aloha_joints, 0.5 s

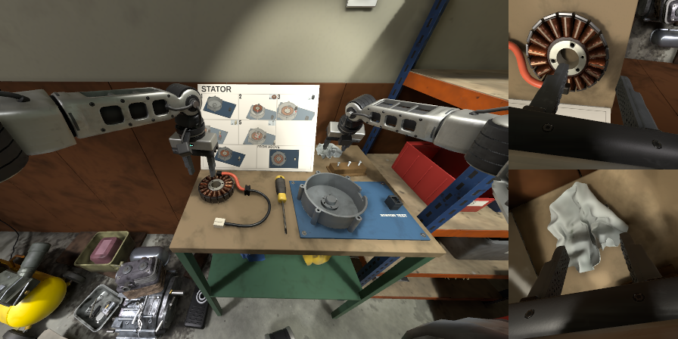R joints 88 56 -98 64 -102 60 -142, 600 -473 51, 39 -18 -90, -41 -91 0, 60. L joints 98 9 -104 62 -77 82 30, 537 36 84, 0 0 -100, 38 93 0, 56. Torso joints 376. Base. Head -14 40. Camera 122 -21 419, 74 -19 -65, -25 -97 0
[1.715, 0.151, -1.823, 1.089, -1.339, 1.438, 0.517, 0.51, 1.542, 0.975, -1.708, 1.121, -1.784, 1.050, -2.485, 0.54, 0.376, 0.000, 0.000, 0.000, -0.250, 0.702]

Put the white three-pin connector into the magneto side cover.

[1.714, 0.151, -1.823, 1.089, -1.339, 1.438, 0.516, 0.51, 1.697, 1.163, -1.679, 1.601, -1.866, 1.291, -2.234, 0.54, 0.376, 0.000, 0.000, 0.000, -0.249, 0.701]
